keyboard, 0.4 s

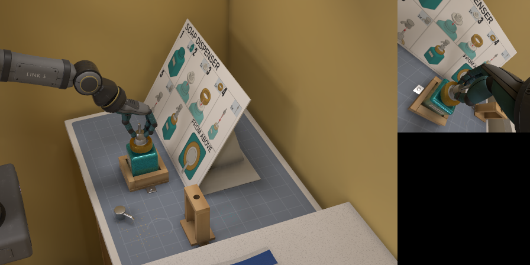R -158 929 1163, 2 100 -1, 97 -1 24, 16, tips 12 25 104, 20 53 105, 5 54 104. Base. Camera 1069, -1 63 78, 100 1 0

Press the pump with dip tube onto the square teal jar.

> r2 x15 thumb 0 -2 3 middle 0 1 1
